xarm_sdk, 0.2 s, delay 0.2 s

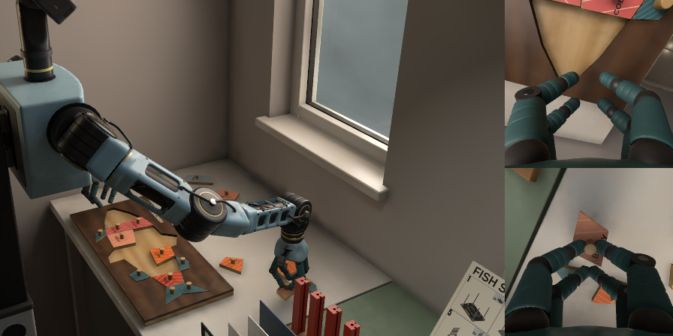R 548 -320 881, 1 0 -100, -57 82 0, 7, tips 19 -10 131, 19 13 131, -19 6 130, -19 -5 131. L 273 307 898, 0 0 -100, -96 -29 0, 23, tips 19 20 131, 19 -19 131, -19 -19 131, -19 19 131. Base. Camera -293 -1372 1872, 50 74 -44, 84 -55 3
right.set_servo_cartesian([548.4, -320.0, 880.9, -179.8, 0.2, -145.4])
right.set_gripper_position(54)
right.move_thumb(18.8, -10.0, 130.6)
right.move_index(18.6, 13.3, 131.0)
right.move_middle(-18.6, 6.1, 130.3)
right.move_ring(-18.6, -5.4, 130.5)
left.set_servo_cartesian([272.5, 306.8, 898.3, -179.9, 0.0, -73.2])
left.set_gripper_position(174)
left.move_thumb(18.6, 19.7, 130.8)
left.move_index(18.6, -19.4, 130.7)
left.move_middle(-18.6, -19.1, 130.6)
left.move_ring(-18.6, 18.9, 130.5)
base.move(0.0, 0.0, 0.0)

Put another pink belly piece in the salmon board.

right.set_servo_cartesian([474.6, -238.9, 897.6, -179.9, 0.2, -124.5])
right.set_gripper_position(0)
right.move_thumb(18.8, -1.5, 126.9)
right.move_index(18.6, -0.3, 125.0)
right.move_middle(-18.6, -4.9, 125.0)
right.move_ring(-18.6, 5.6, 125.2)
left.set_servo_cartesian([272.9, 306.9, 898.4, -179.9, 0.0, -73.2])
left.move_index(18.6, -19.8, 130.8)
left.move_middle(-18.6, -18.6, 130.6)
left.move_ring(-18.6, 18.3, 130.5)
